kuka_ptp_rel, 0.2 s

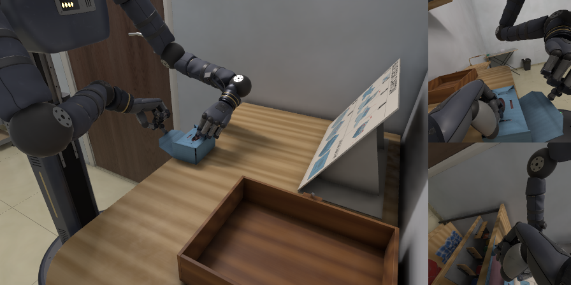R joints 40 16 -116 115 -28 -67 40, 269 100 53, 59 5 -80, 15 97 17, 0, tips 21 44 80, 18 46 124, 7 44 74, -10 40 66, -22 39 60. L joints 19 25 -30 78 93 -84 -66, 390 89 48, -41 -35 -84, -10 93 -34, 0, tips 21 -44 80, 18 -42 122, 6 -43 74, -10 -40 66, -22 -39 60. Torso joints 782. Base. Camera 698 -604 478, -30 81 -51, 94 34 0

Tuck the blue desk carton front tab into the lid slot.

R: PTP_REL {A1 -0.60, A2 -0.36, A3 -0.06, A4 1.34, A5 -0.09, A6 -1.72, A7 -0.93}
L: PTP_REL {A1 -0.04, A2 0.03, A3 0.01, A4 0.09, A5 0.00, A6 0.01, A7 0.02}
